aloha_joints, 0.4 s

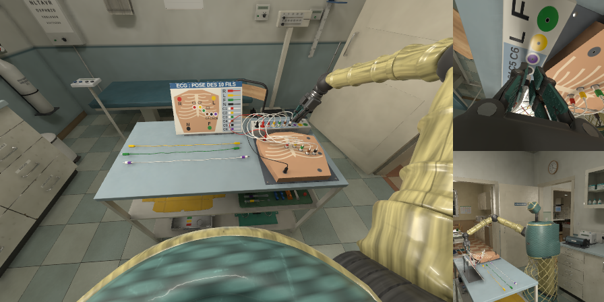R joints 128 43 14 73 -18 -61 -101, 827 -526 924, 2 38 -93, -100 7 1, 14. Torso joints 605. Base. Head -8 47. Camera 129 -12 1453, 68 -9 -73, -14 -99 0
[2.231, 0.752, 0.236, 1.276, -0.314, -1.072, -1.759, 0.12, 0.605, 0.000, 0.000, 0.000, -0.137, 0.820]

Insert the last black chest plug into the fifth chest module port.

[2.209, 0.753, 0.242, 1.270, -0.311, -1.060, -1.767, 0.00, 0.605, 0.000, 0.000, 0.000, -0.138, 0.820]
